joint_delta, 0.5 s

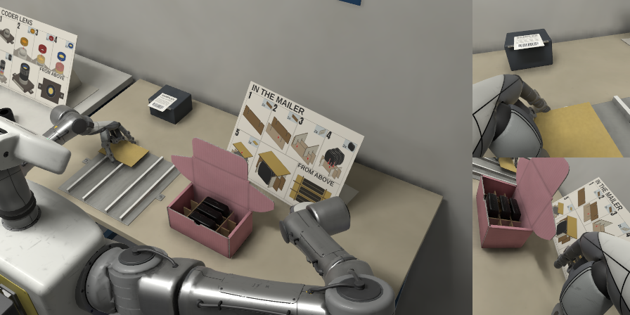R joints 73 98 -92 132 82 -28 7, 516 -353 187, 0 0 -100, 71 71 0, 71, tips 9 -8 133, 16 111 135, 7 47 80, -11 44 71. L joints 17 42 -9 91 60 -58 24, 665 391 22, 1 -50 -87, -100 -7 2, 60, tips 10 1 134, 17 -104 136, 7 -47 72, -11 -44 64. Torso joints 798. Base. Camera -270 -674 1257, 61 39 -68, 53 -85 -1

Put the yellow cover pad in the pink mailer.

R500501500500500500500501t500500500i500500501m500500500r500500500 L487521514601480450581485t501485501i500513502m500499496r500498496 B500500500
